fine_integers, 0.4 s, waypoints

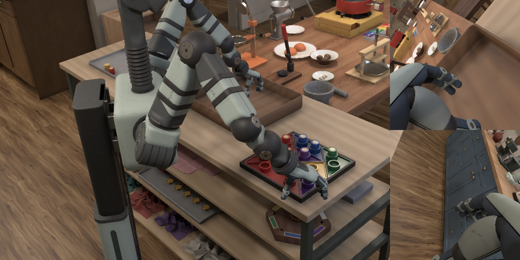R 434 -359 203, 0 0 -100, 100 0 0, 81, tips 13 -10 103, 18 89 104, 3 90 105, -11 90 102. L 467 398 106, 0 -2 -100, -82 -57 1, 50, tips 12 -8 105, 21 -70 106, 5 -70 105, -8 -34 55. Base. Camera 115 -1316 1039, 5 85 -53, 99 -11 -9
43362,-35883,20284,-22190,-22175,14,8060,1257,-1038,10328,1774,8901,10426,332,8964,10527,-1053,8993,10217,46709,39763,10554,27680,-14568,139,4951,1203,-792,10460,2053,-6988,10583,491,-7018,10520,-821,-3381,5530,0,0,0

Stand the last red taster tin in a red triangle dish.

43342,-35829,20301,-22194,-22177,17,8060,1251,-1032,10330,1776,8896,10428,329,8961,10529,-1056,8988,10219,39278,50112,10974,30158,-8320,114,4995,1210,-802,10462,2051,-7008,10584,487,-7033,10520,-820,-3342,5455,2,-2,1
